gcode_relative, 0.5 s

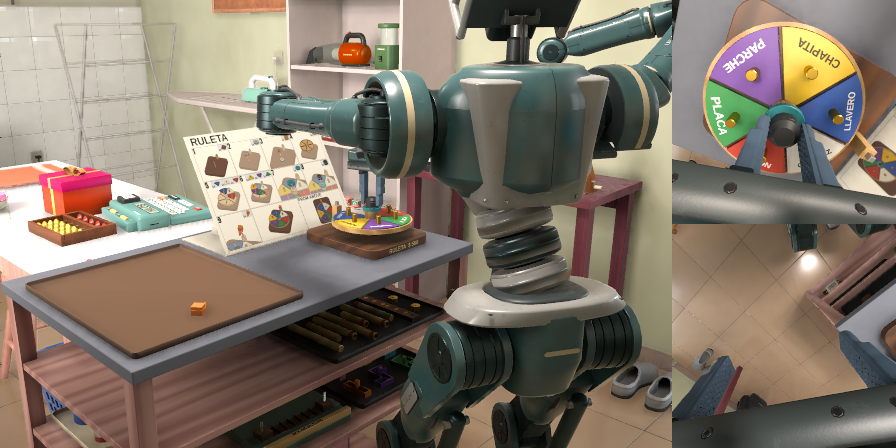R 330 -254 249, 0 0 -100, 0 100 0, 110. L 493 106 111, 0 0 -100, 74 67 0, 30. Base. Camera -1065 612 530, 93 -25 -28, -26 -97 -1

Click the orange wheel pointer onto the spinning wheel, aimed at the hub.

T2 G91 G1 X-0.1 Y0.3 Z2.2 A-0.1 B0.1 C-0.1 S41.3
